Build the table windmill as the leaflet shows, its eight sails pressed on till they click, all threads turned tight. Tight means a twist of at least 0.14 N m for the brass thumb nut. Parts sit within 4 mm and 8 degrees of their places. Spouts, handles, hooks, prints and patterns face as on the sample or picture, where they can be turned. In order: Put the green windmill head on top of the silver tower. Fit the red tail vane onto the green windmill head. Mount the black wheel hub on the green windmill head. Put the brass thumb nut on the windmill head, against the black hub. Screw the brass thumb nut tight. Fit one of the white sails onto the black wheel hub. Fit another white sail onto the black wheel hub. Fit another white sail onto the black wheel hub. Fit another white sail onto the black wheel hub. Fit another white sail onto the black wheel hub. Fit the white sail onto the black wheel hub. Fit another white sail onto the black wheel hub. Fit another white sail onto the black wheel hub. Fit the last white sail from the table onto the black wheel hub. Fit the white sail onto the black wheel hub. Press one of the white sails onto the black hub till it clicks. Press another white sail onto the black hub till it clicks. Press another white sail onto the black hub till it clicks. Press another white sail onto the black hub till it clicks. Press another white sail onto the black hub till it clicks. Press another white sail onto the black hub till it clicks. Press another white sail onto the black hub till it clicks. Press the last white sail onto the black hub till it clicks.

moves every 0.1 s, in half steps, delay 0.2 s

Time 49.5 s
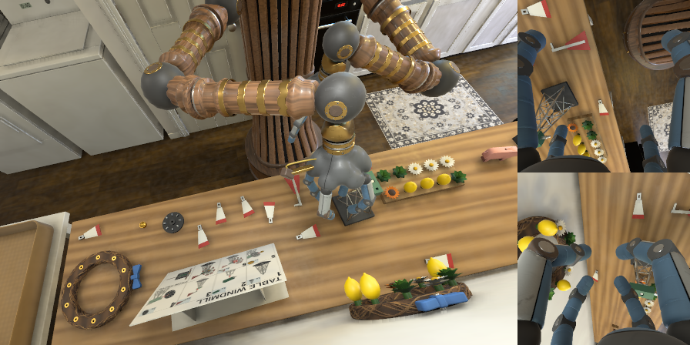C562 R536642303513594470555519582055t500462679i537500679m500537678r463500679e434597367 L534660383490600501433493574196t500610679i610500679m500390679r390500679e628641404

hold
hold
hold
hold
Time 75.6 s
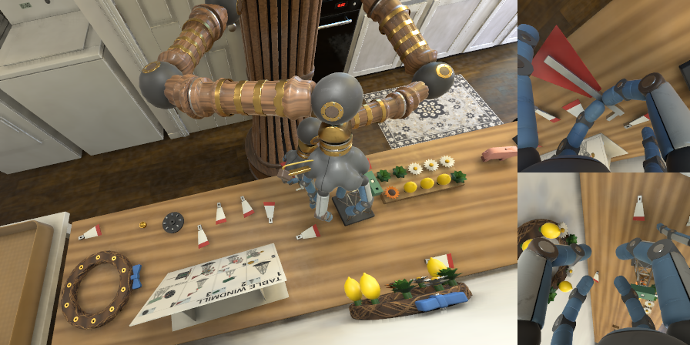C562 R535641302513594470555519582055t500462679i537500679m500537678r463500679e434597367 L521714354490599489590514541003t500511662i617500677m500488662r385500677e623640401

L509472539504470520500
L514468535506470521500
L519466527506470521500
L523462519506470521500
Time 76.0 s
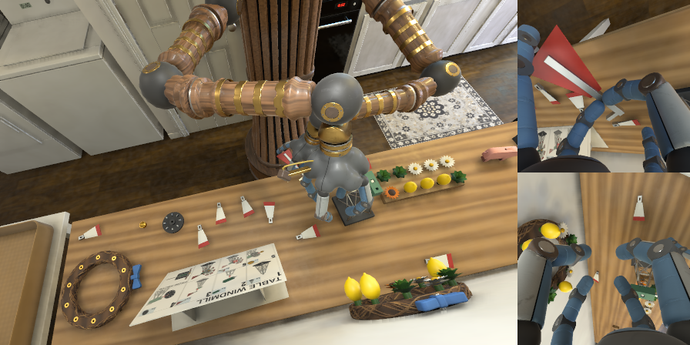C562 R535641302513594470555519582055t500462679i537500679m500537678r463500679e434597367 L522707362478597487574525562003t500511662i617500677m500488662r385500677e633645408

L526462515506470521500
L528462510508470520500e539524543
L530464505511470521500e537522543
L529464501511470521500e533526545
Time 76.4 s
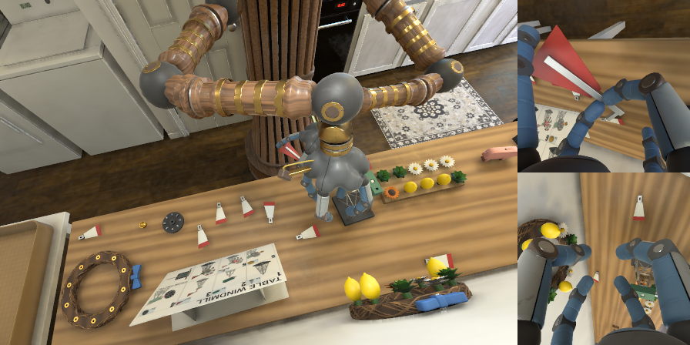C562 R535641302513594470555519582055t500462679i537500679m500537678r463500679e434597367 L527699366466593485553532579003t500511662i617500677m500488662r385500677e643652418

L530464499511472521500e529528544
L531464496511472521500e526528543
L533466495513472523500e524528542
L532466494513472523500e518526540
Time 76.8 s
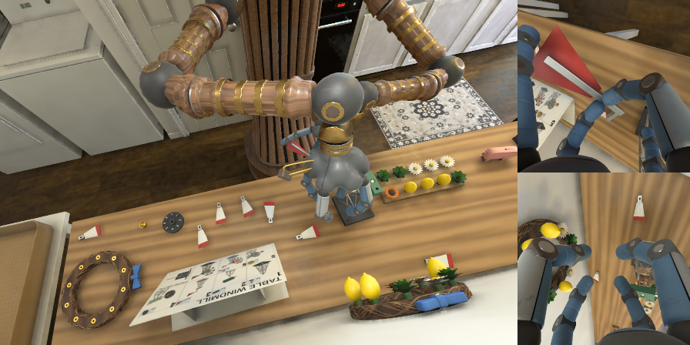C562 R535641302512594470555519582055t500462679i537500679m500537678r463500679e434597367 L533691366455588483528532590003t500511662i617500677m500488662r385500677e651657427

L531466492513474523500
L531466492515474522500
L531468492518474523500
L530468490518476523500
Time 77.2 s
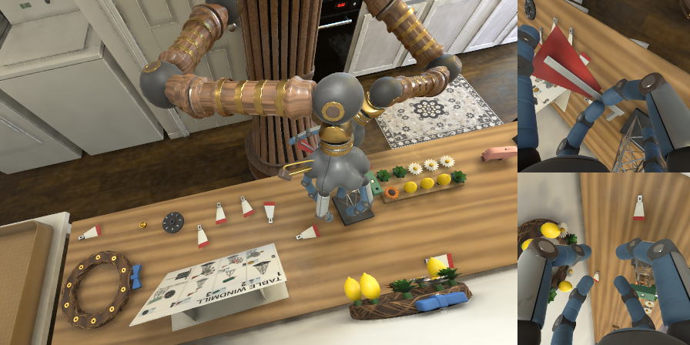C562 R535641302512594470555519582055t500462679i537500679m500537678r463500679e434597367 L540684364444581481503525597003t500511662i617500677m500488662r385500677e655663437

L532468487518476523500
L530468488518476523500
L530468488518478523500
L532468487520478522500e506512519
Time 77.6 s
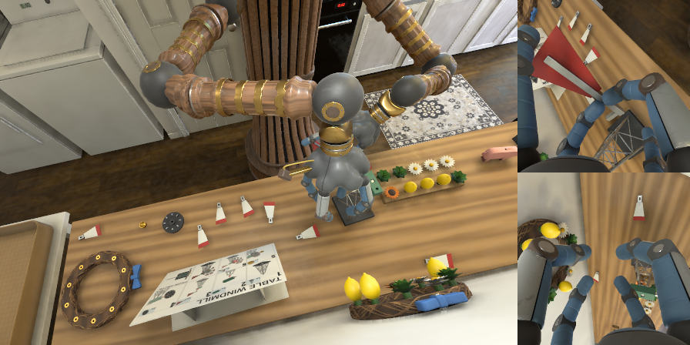C562 R535641302512594470555519582055t500462679i537500679m500537678r463500679e434597367 L547677361434573480481509598003t500511662i617500677m500488662r385500677e657668444

L532470487520478522500e505510517
L532470487521480524500e500512517
L531470485522480523500
L531470485522482523500
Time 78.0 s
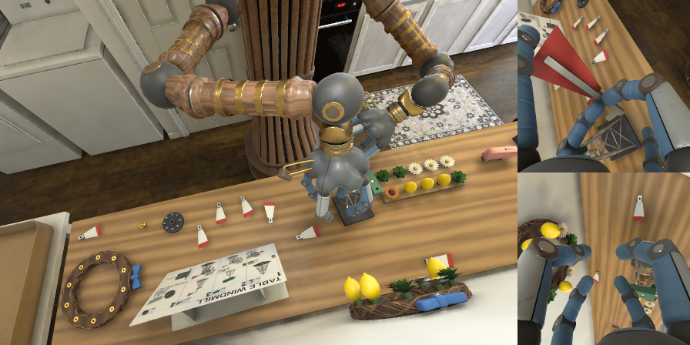C562 R536641302512594470555519582055t500462679i537500679m500537678r463500679e434597367 L554670358426564479465490593003t500511662i617500677m500488662r385500677e658671449

L528470484522482523500
L530470484524482523500
L530470484525484524500
L530472484525486524500
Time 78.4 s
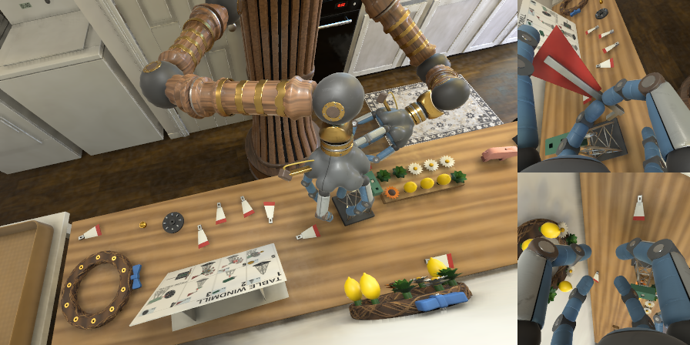C562 R536641302512594470555519582055t500462679i537500679m500537678r463500679e434597367 L560663354418553478456467583003t500511662i617500677m500488662r385500677e658674452

L529472482525486524500
L530474479525486524500e501498497
L530474477526488522500
L530474477526488522500
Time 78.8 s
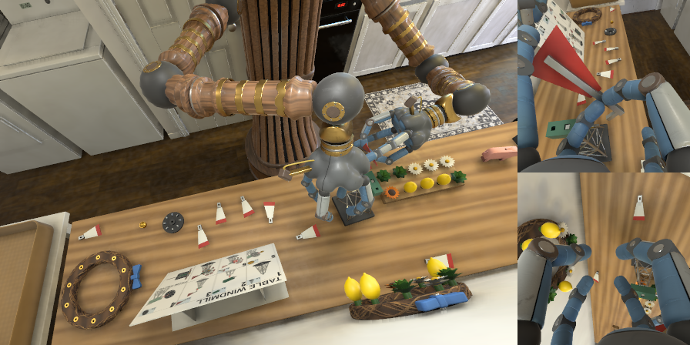C562 R536641302512594470555519582055t500462679i537500679m500537678r463500679e434597367 L567656349412542478456443569003t500511662i617500677m500488662r385500677e657675453

L527476476527490524500
L526480472528490526500
L524482469527492524500
L523486467527492524500
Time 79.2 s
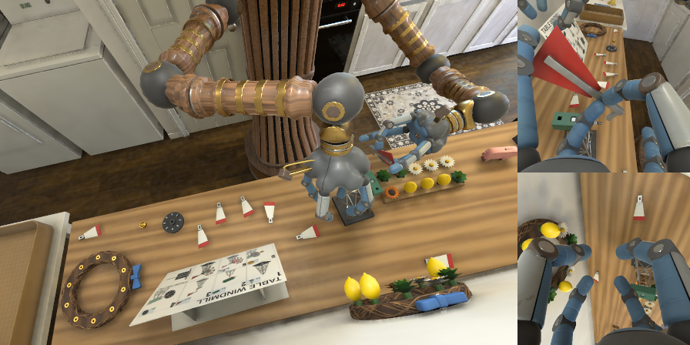C562 R536641302512594470555519582055t500462679i537500679m500537678r463500679e434597367 L574651344407530478463423552003t500511662i617500677m500488662r385500677e658674452

L520492464529492523500
L515500462529494523500
L509508459529496523500e484494472
L504518455529496525500e479496470
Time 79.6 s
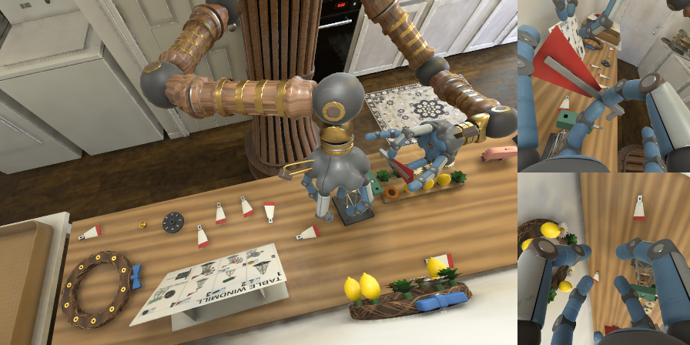C562 R536641302512594470555519582055t500462679i537500679m500537678r463500679e434597367 L579648335404518479476408531003t500511662i617500677m500488662r385500677e656674448

L499528451529496523500
L498540447528498521500
L499552449522498517500
L498558458513498512500
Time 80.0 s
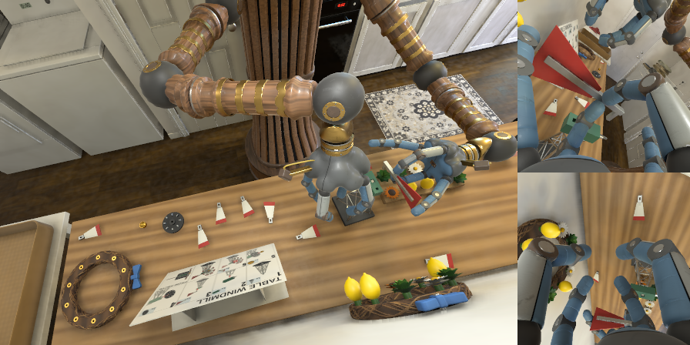C562 R536641302512594470555519582055t500462679i537500679m500537678r463500679e434596367 L580653325402505479493401509003t500511662i617500677m500488662r385500677e651674442

L498544475
L499528492
L499512503
hold
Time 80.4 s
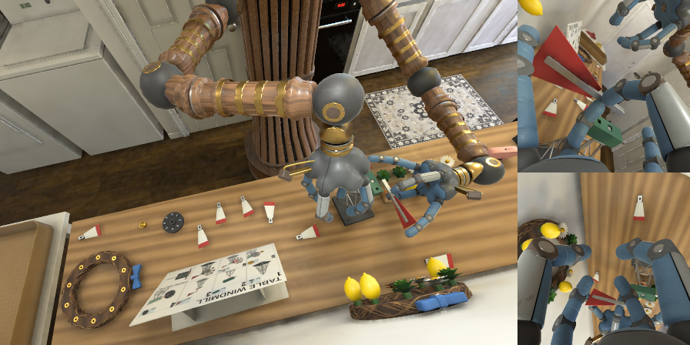C562 R536641302512595470555519582055t500462679i537500679m500537678r463500679e434596367 L580664316402500479501400500003t500511662i617500677m500488662r385500677e644675436

hold
hold
L498498501
hold
L496500502500502500500
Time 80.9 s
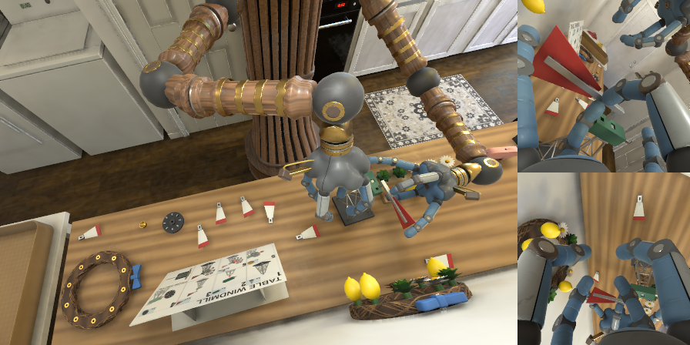C562 R536641302512594470555519582055t500462679i537500679m500537678r463500679e434596367 L580665317402500479500400500003t500511662i617500677m500488662r385500677e644675436

L491506499501504502500
L490510497
L494512500
L497512503
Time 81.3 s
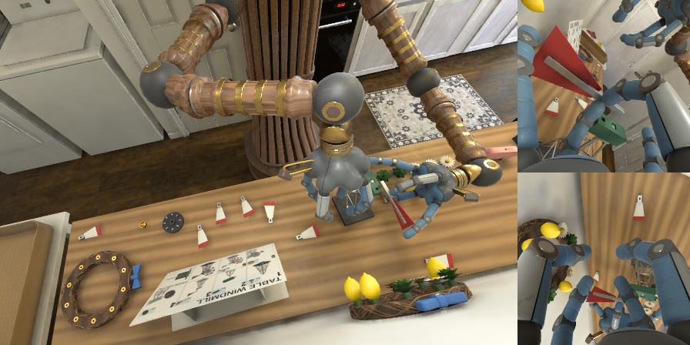C562 R536641302512594470555519582055t500462679i537500679m500537678r463500679e434596367 L580666316402500480501400500003t500511662i617500677m500488662r385500677e643675435

L497510503
hold
hold
hold
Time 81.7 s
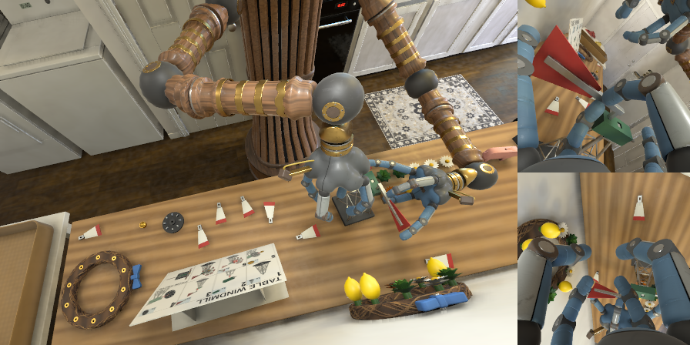C562 R536641302512594470555519582055t500462679i537500679m500537678r463500679e434596367 L579669316402499481501400500003t500511662i617500677m500488662r385500677e642676434

hold
hold
L497498503
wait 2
L497500503
L497504503
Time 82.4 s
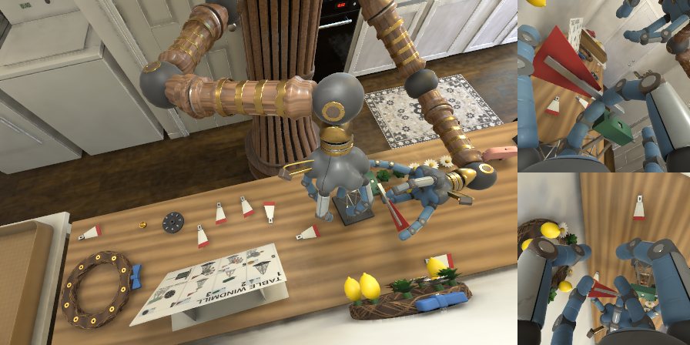C562 R536641302512594470555519582055t500462679i537500679m500537678r463500679e434596367 L579669316402499481501400500003t500511662i617500677m500488662r385500677e642676434

L499508503
L499512503
L499512503498500501500e498494490
Le498494490
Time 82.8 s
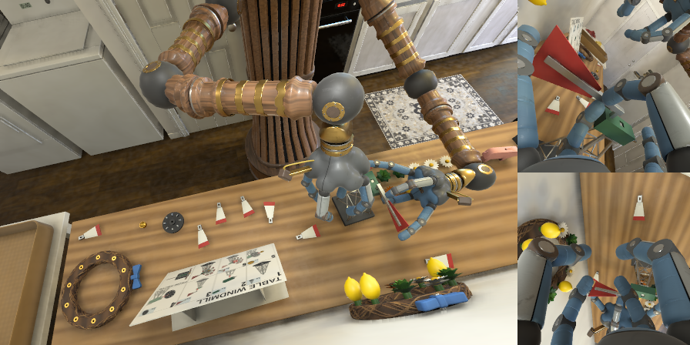C562 R536641302512594470555519582055t500462679i537500679m500537678r463500679e434596367 L579670316402499481501400500003t500511662i617500677m500488662r385500677e642676434

L499498503500500500500
L497496503
hold
Lt500480480i499500500m501530471
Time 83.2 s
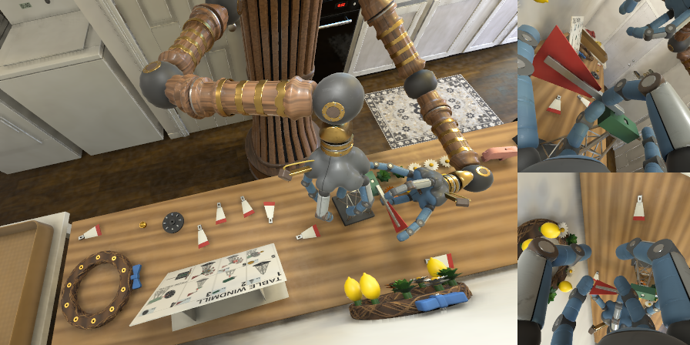C562 R536641302512594470555519582055t500462679i537500679m500537678r463500679e434597367 L579672316402499481501400500003t500511662i617500677m500488662r385500677e642676434

Lt500493494m500512492
Lt500501500i501500500m500499500
Li501500500
Lt500502500m500498500
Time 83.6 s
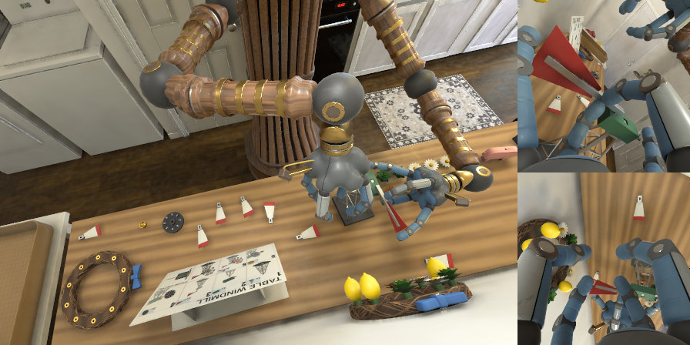C562 R536641302512594470555519582055t500462679i537500679m500537678r463500679e434597367 L579672316402499481501400500004t500511662i616500677m500488662r385500677e642676434

Lt500503500m500497500
Lt500507500i505500497m500494500r494500497
Lt500511500i516500491m500489500r482500490
Lt500510501i517500490r480500489
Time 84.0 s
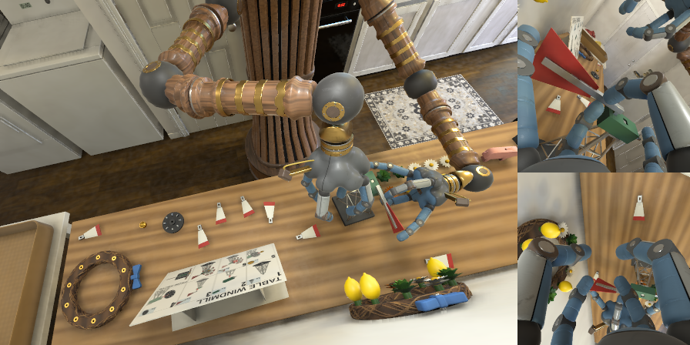C562 R536641302512594470555519582055t500462679i537500679m500537678r463500679e434597367 L579672316402499481501400500009t500514662i617500677m500486662r385500677e642676434

Li516500489m500494501r480500488
Li514500490r485500490
Li512500491r491500492
Lm500499500r495500495
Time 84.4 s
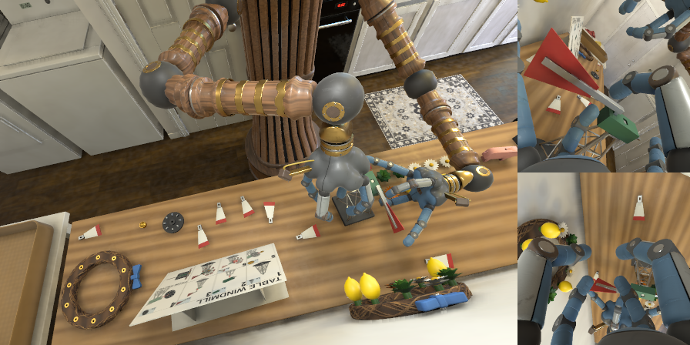C562 R536641302512594470555519582055t500462679i537500679m500537678r463500679e434597367 L579672316402499481501400500029t500525663i635500666m500476662r362500664e642676434

Li503500497
Lr498500498
L499498503500500496500
L502498504502498488500
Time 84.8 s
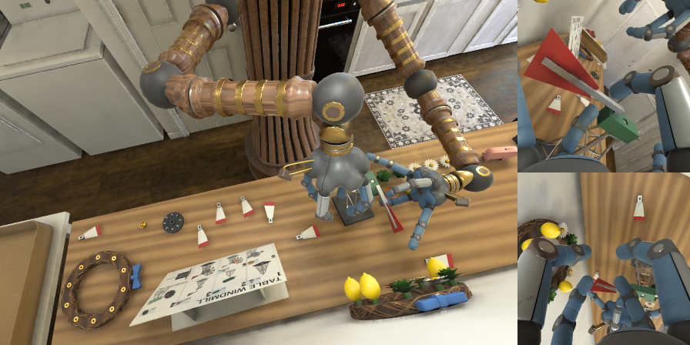C562 R536641302512594470555519582055t500462679i537500679m500537678r463500679e434597367 L579672316402499481501400500030t500525663i645500659m500475663r355500658e642676434

L504496505505496481500r499500500
L505496507507496474500
L507496506508494467500
L504496505509494464500e542450496
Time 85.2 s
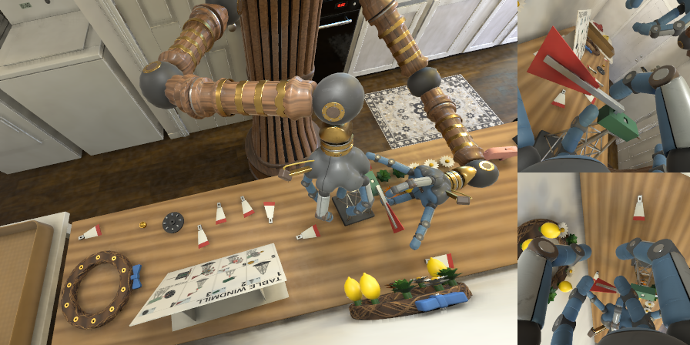C562 R536641302512594470555519582055t500462679i537500679m500537678r463500679e434597367 L579672316403510479491400497030t500525663i646500658m500475663r353500657e644675435

L503494507507496465500
L501494513507496465500
L496494521509496464500
L490494530509498464500
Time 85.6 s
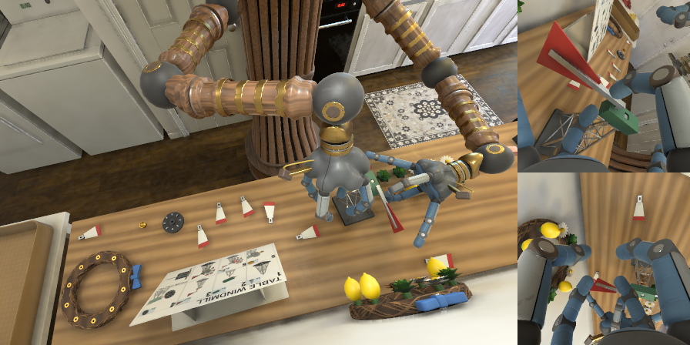C562 R536641302512594470555519582055t500462679i537500679m500537678r463500679e434597367 L581673317409536477466407490030t500525663i646500658m500475663r354500657e653666437

L488494533508500467500
L489496531506500472500e523448493
L491502521505500481500
L494506513503502490500
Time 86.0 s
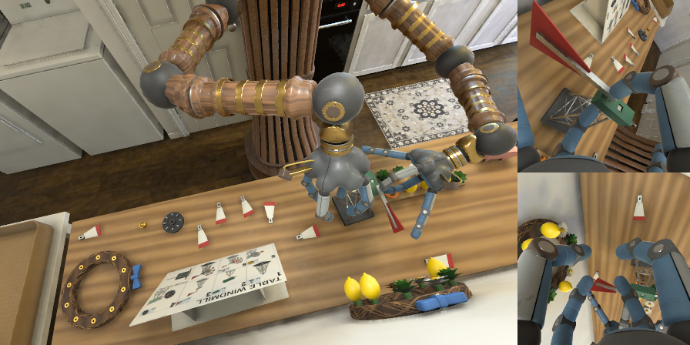C562 R536641302512594470555519582055t500462679i537500679m500537678r463500679e434597367 L579673323422559479443419484030t500525663i646500658m500475663r354500657e661655437

L496512506
L497514503
L497512503
L499512503502500499500
